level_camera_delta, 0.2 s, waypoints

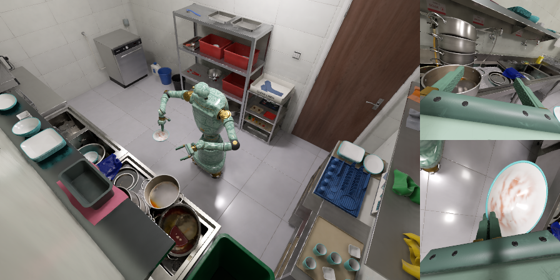R -501 1623 1506, -5 91 -40, -10 -40 -91, 2. L -254 1409 1030, -91 9 -41, -41 0 91, 110. Base. Camera 2499, 1 76 65, 100 -1 0

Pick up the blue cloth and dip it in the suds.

R501517500499500500498 L501518501500500500500 B500500500
